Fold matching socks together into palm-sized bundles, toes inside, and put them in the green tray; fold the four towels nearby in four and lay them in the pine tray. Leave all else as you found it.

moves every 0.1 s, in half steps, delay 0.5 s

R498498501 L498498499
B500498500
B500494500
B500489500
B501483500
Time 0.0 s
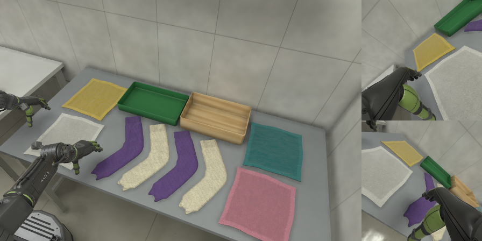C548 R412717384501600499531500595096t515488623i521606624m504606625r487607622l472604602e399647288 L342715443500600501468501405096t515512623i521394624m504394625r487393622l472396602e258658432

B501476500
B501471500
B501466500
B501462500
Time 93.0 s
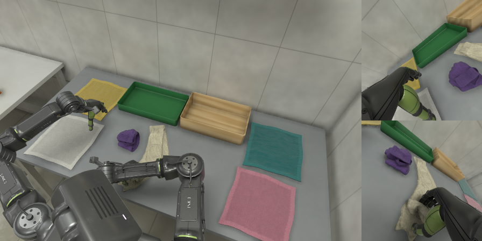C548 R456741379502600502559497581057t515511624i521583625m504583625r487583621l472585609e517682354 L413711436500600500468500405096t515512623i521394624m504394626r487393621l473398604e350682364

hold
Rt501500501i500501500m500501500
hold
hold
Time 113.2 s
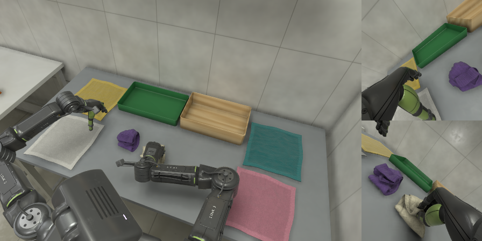C548 R477735404506593537516462591000t514540624i521553626m502547625r487547622l472549609e546690346 L413711436500600500468500405096t515512623i521394624m504394626r487393621l472396602e350682364

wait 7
R501504496e496498501
R500510494e496502501
R500512494e496506501
R500512494e496506501
hold
hold
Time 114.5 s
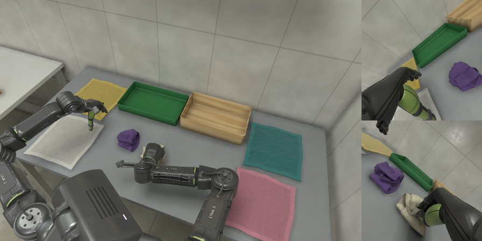C548 R477736404507593537516463591000t514540624i521553626m502547625r487547622l472549609e545691346 L413711436500600500468500405096t515512623i521394624m504394626r487393621l472396602e350682364

hold
hold
hold
hold
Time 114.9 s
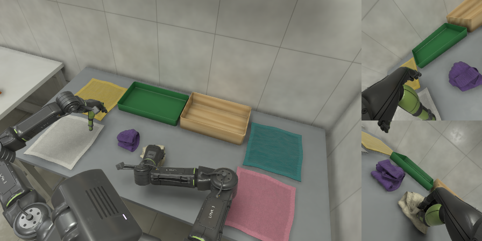C548 R477739403507593537516462591000t514540624i520553626m502547625r487547622l472549609e545692346 L413711436500600500468500405096t515512623i521394624m504394626r487393621l472396602e349682364

hold
R501498498496500501500t504528486i499483492m502494496r500503500l500502501
R501496496492500502500t502510495i500500498m502506499r500507500l498509501
R501496496490500501500t501490500i500513501m501518501r500517501l499520501
R499494498490500501500t500483501i500515500m501516501r500518500l501521500
R499492498492500502500t500479502i500515499m501515500
R501492498492500502500t500488501i500512498m501510500r500509499l502506499
R501492498492500502500t500496500i500508498m501506500r500505500
R501492498492500502500m500502500
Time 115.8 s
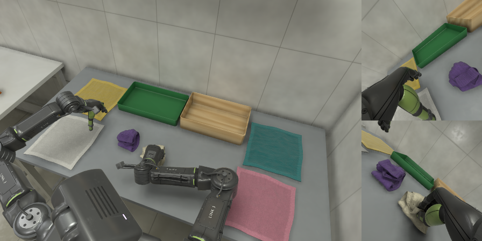C548 R477739403506594534517465592000t514541624i521554626m502549625r487549622l472552610e545691346 L413711436500600500468500405096t515512623i521394624m504394626r487393621l472396602e350682364

R501494498t500501500i500499501
R501496498498500501500i500496501
hold
Ri500497500
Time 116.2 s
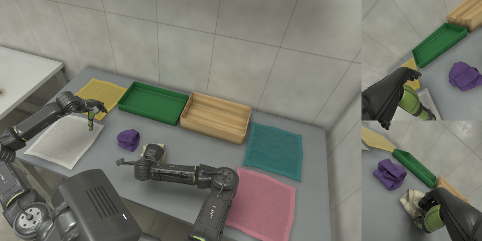C548 R477738403505596528517472594031t515523625i521571625m504568625r487567621l473572610e545690346 L413711436500600500468500405096t515512623i521394624m504394626r487393621l472396602e350682364

hold
hold
hold
R502490499498500501500t500494500i500506500m500506500r500506500l500506500
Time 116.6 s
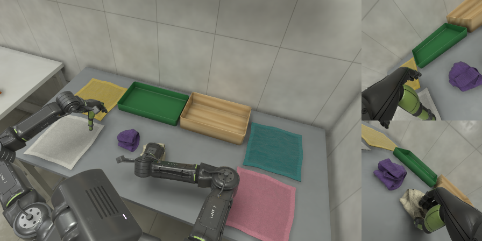C548 R477737402504597524517476595033t515523625i521573625m504570625r487570622l473572609e545690346 L413711436500600500468500405096t515512623i521394624m504394626r487393621l472396602e349682364

R502484499496502499500t500482500i500518500m500516500r501513501l500518500
R500480500494502502500t500471500i500529500m500525501r501523501l499523497
R499480498494502502500t500471499i500529499m500529500r500525500l500522494
R502480499496502501500t500480498m500522500r500519499
R502480499496502501500m500512499r500512499
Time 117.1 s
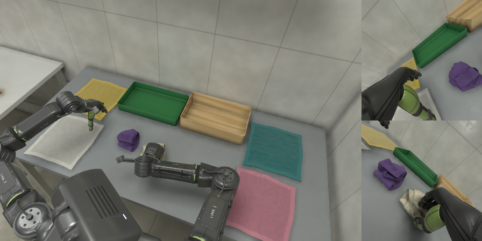C548 R477737402504597524517476596032t515523625i521570625m504570625r487570622l473572609e545690346 L413711436500600500468500405096t515512623i521394624m504394626r487393621l472396602e349682364

R502480501494502502500r500508499l499506497
R501480502492502502500
R501480502492502500500
R503480503492504500500
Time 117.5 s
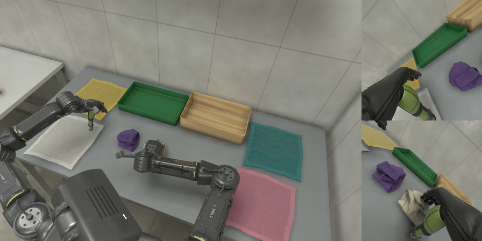C548 R476733403504598519519480596092t515493625i521602625m504599626r488596623l473596606e545688347 L413711436500600500468500405096t515512623i521394624m504394626r487393621l472396602e349682364

R504482507492504502500
R505484511492504502500
R503486512492504502500
R503488512492504502500e489488505 Le499500498
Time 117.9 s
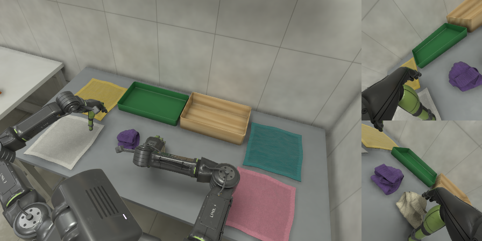C548 R477729403503599515521485597096t515488623i521606624m504606625r488606622l472603603e544686347 L413711436500600500468500405096t515512623i521394624m504394626r487393621l472396602e349682364

R504490513492504502500e487490506
R504490515492504502500e489492505 Le502502501
R504490515494504502500
R504494513494504502500
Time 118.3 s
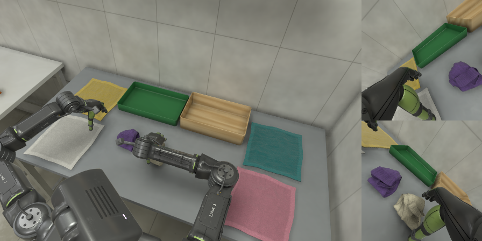C548 R477726405502600508524492597096t515488623i521606624m504606625r488606621l472604602e543684348 L413711436500600500468500405096t515512623i521394624m504394626r487393621l472396602e349682364

hold
hold
hold
R498510509
